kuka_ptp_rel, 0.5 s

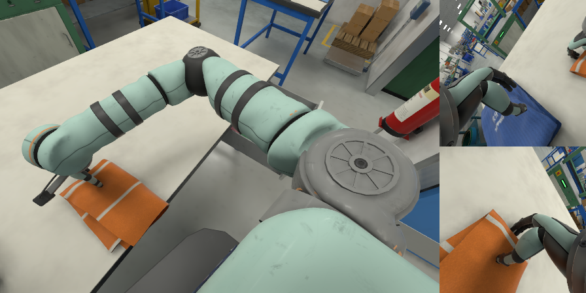R joints 89 30 -84 99 82 -89 104, 477 23 820, -19 -12 -97, 94 25 -22, 57, tips 13 4 105, 18 74 105, 3 74 105. L joints 51 74 -18 139 105 -119 105, 430 240 1002, 0 0 -100, -100 0 0, 40, tips 13 -13 104, 18 -65 105, 3 -66 105. Torso joints 199. Base. Head -43 49. Camera 141 -52 1307, 34 -45 -83, -67 -73 12

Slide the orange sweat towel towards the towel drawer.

R: PTP_REL {A1 0.23, A2 -0.09, A3 0.25, A4 -0.61, A5 3.62, A6 -0.41, A7 -1.37}
R: GRIP(43.0)
R: SET_thumb({thumb_x -0.1, thumb_y 6.7, thumb_z 0.0})
R: SET_index({index_x -0.1, index_y -8.4, index_z -0.2})
R: SET_middle({middle_x 0.0, middle_y -8.7, middle_z 0.0})
L: GRIP(40.0)
